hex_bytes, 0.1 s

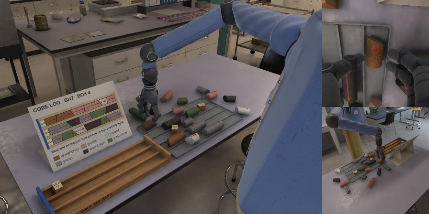R -60 788 1225, -3 100 5, -64 -6 77, 46, tips 0 -35 176, 15 33 178, -15 34 178. Base. Camera 857, 0 51 86, 100 0 0

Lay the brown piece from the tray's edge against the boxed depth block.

8047F98717F980C7F4B13800800800800800800800800800800800800
